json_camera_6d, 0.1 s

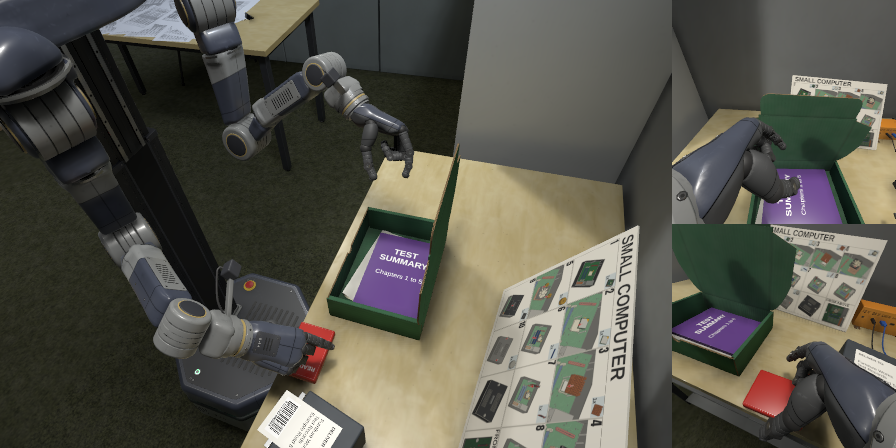R -65 213 799, 26 26 93, 94 18 -31, 71, tips 15 -12 123, 15 105 124, 6 44 75, -10 40 66, -21 39 60. L 103 -99 823, 8 99 8, -98 6 18, 29, tips 15 -16 124, 15 -77 125, 6 -43 74, -10 -40 66, -21 -40 60. Base. Camera 786, -9 -68 -73
{"right": {"position": [-0.065, 0.213, 0.799], "rotation": [0.245, -0.950, 0.193, 0.935, 0.179, -0.305], "gripper": 0.071, "thumb": [0.015, -0.012, 0.123], "index": [0.015, 0.105, 0.124], "middle": [0.006, 0.044, 0.075], "ring": [-0.010, 0.040, 0.066], "little": [-0.021, 0.039, 0.060]}, "left": {"position": [0.103, -0.099, 0.823], "rotation": [-0.176, 0.096, -0.980, -0.981, 0.062, 0.182], "gripper": 0.029, "thumb": [0.015, -0.016, 0.124], "index": [0.015, -0.077, 0.125], "middle": [0.006, -0.043, 0.074], "ring": [-0.010, -0.040, 0.066], "little": [-0.021, -0.040, 0.060]}, "base": [0.000, 0.000, 0.000]}

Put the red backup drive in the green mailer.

{"right": {"position": [-0.060, 0.220, 0.808], "rotation": [0.259, -0.946, 0.192, 0.935, 0.196, -0.297], "gripper": 0.072, "thumb": [0.015, -0.012, 0.123], "index": [0.015, 0.105, 0.124], "middle": [0.006, 0.044, 0.074], "ring": [-0.010, 0.040, 0.065], "little": [-0.021, 0.038, 0.059]}, "left": {"position": [0.134, -0.137, 0.832], "rotation": [-0.144, -0.042, -0.989, -0.986, 0.086, 0.140], "gripper": 0.029, "thumb": [0.014, -0.016, 0.124], "index": [0.015, -0.078, 0.125], "middle": [0.005, -0.043, 0.074], "ring": [-0.010, -0.040, 0.066], "little": [-0.021, -0.040, 0.060]}, "base": [0.000, 0.000, 0.000]}
